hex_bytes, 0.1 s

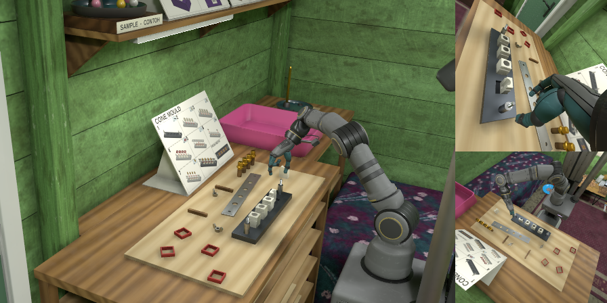R 217 744 1593, 0 100 -1, -92 0 -38, 29, tips 12 11 105, 12 68 105, 6 36 62. Base. Camera 854, 2 39 92, 100 -5 0

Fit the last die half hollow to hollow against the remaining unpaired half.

6E97867F67EC7F09B1A20800800800800800800800800800800800800
